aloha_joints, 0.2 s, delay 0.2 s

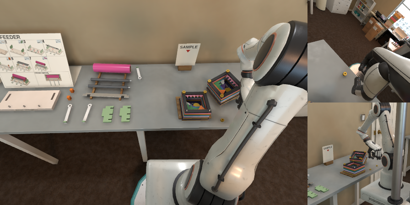R joints 27 20 106 -55 100 114, 399 -288 854, 0 1 -100, -96 -29 0, 12, tips 24 43 155, 24 91 157, 9 61 105, -14 57 93, -31 55 84. Torso joints 417. Base. Head 0 54. Camera 14 155 1473, 58 0 -81, 0 -100 0
[0.468, 0.353, 1.844, -0.963, 1.752, 1.991, 0.09, 0.024, 0.043, 0.155, 0.024, 0.091, 0.157, 0.009, 0.061, 0.105, -0.014, 0.057, 0.093, -0.031, 0.055, 0.084, 0.417, 0.000, 0.000, 0.000, -0.001, 0.949]

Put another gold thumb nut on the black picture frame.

[0.492, 0.376, 1.928, -0.980, 1.534, 2.018, 0.09, 0.024, 0.043, 0.155, 0.024, 0.091, 0.156, 0.009, 0.061, 0.105, -0.014, 0.057, 0.093, -0.030, 0.055, 0.084, 0.417, 0.000, 0.000, 0.000, -0.001, 0.948]
